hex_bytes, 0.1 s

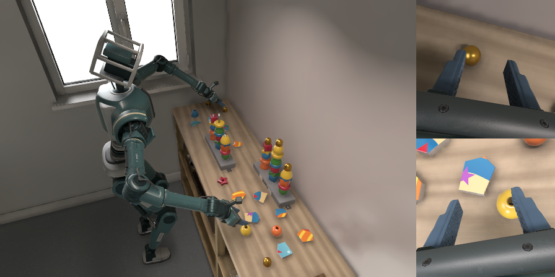R 116 1082 788, 60 73 31, 45 0 -89, 62. L 66 1078 1722, 66 72 22, 32 0 -95, 48. Base. Camera 1166, -2 63 78, 100 3 0

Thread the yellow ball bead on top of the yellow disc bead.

7DD8698018098118016F280A7C98478008008008F4800800800
